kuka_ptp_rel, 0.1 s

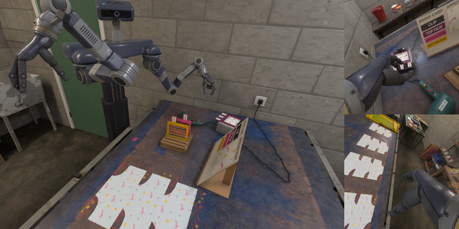R joints -8 107 37 86 -97 -109 -1, 389 -439 589, 14 6 -99, 12 -99 -5, 96, tips 15 -12 123, 21 106 124, 4 106 125, -13 107 122, -28 104 102. L joints 88 43 -23 95 -128 106 168, 329 542 285, 7 -25 -97, -93 -37 3, 35, tips 47 -43 120, 26 -98 124, 6 -87 130, -10 -38 80, -23 -38 65. Torso joints 695. Base. Camera 1017 -503 790, -61 61 -51, 69 73 5

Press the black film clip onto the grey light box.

L: GRIP(30.9)
L: SET_thumb({thumb_x -12.3, thumb_y -16.8, thumb_z -13.6})
L: SET_index({index_x -0.9, index_y -1.4, index_z -1.3})
L: SET_middle({middle_x -0.9, middle_y -6.8, middle_z -5.2})
L: SET_ring({ring_x -1.2, ring_y -32.8, ring_z -16.6})
L: SET_little({little_x -5.6, little_y -36.2, little_z -6.4})
